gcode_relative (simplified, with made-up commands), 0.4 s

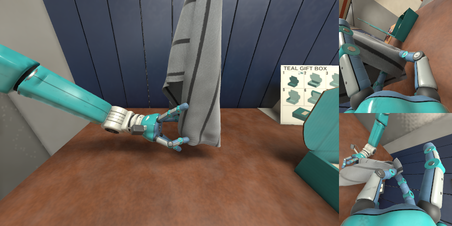R 445 -80 484, 27 84 -47, 95 -15 28, 0, tips 0 -5 122, 75 0 122, 0 5 122, -76 0 122. L 422 -45 121, -20 -98 -7, -94 21 -27, 30, tips 0 20 123, 96 0 108, 0 -24 123, -96 0 108. Base. Head 0 28. Camera 168 0 321, 88 0 -47, 0 -100 0

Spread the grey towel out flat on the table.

T2 G91 G1 X-2.1 Y0.0 Z0.6 A0.0 B0.0 C0.0 S13.8
T2 M100 (thumb) 0.0 -7.4 0.1
T2 M100 (middle) 0.0 5.6 0.1
